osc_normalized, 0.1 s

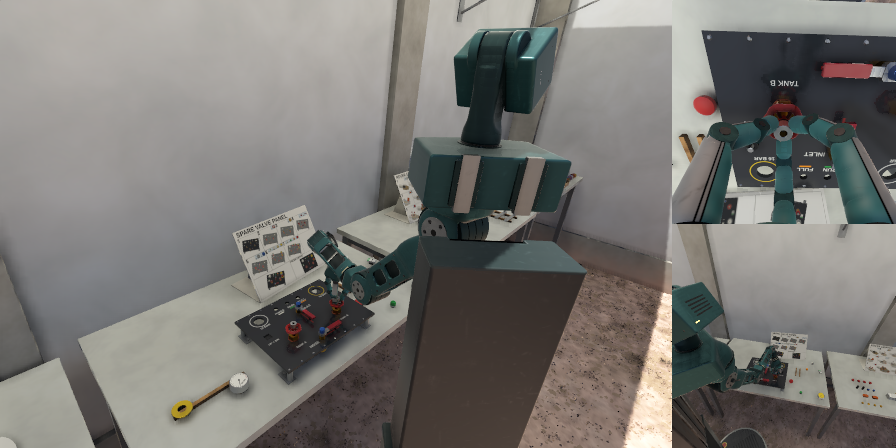R 494 213 127, 0 0 -100, -31 95 0, 15, tips 0 -16 152, 13 7 152, -14 8 152. Base. Camera -559 230 899, 91 0 -42, 2 -100 4

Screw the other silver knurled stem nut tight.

[0.000, 0.000, 0.000, 0.010, 0.008, -0.011, 0.98, 0.000, -0.031, 0.013, 0.031, 0.019, 0.013, -0.038, 0.019, 0.013, 0.000, 0.000, 0.000]
